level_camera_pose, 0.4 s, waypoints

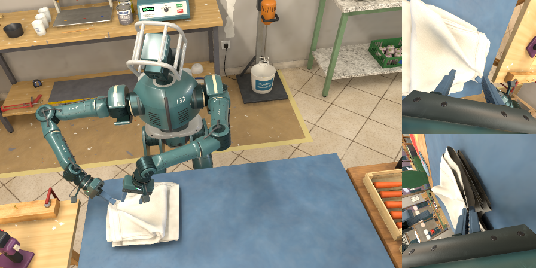R -457 1218 803, 73 58 -34, -53 81 24, 4. L -342 1121 747, -42 91 -4, -90 -42 -10, 60. Base. Camera 1289, -4 72 70, 100 6 0
R386804451573558466447581524004 L415780437458591496410458490060 B500500500

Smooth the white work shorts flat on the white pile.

R387799451574558466447581524000 L415780437457590495410457490060
